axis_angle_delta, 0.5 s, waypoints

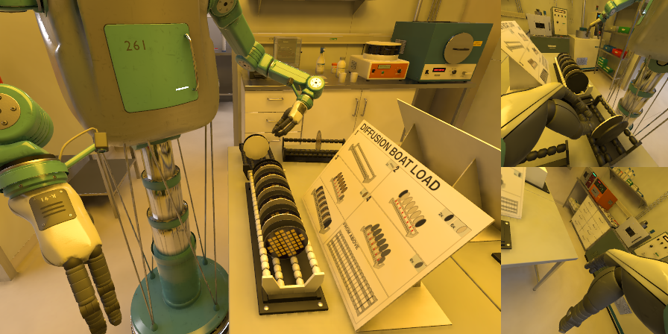R 487 -274 213, 0 0 -100, 100 0 0, 96, tips 15 -12 123, 21 106 124, 4 106 125. L 128 408 140, -50 -51 -70, -77 63 10, 6, tips 15 -36 124, 21 -58 125, 5 -57 125. Base. Camera 787 -267 517, -66 56 -50, 64 77 1

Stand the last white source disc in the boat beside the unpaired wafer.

right position: 0.0 0.0 0.0
left position: -2.2 -3.5 -4.1; rotation: 0.94 0.31 0.12 0.1; gripper: 0.6; thumb: 0.0 -0.1 0.0; index: 0.0 0.1 0.0; middle: 0.0 0.0 0.0
base: 0.0 0.0 0.0
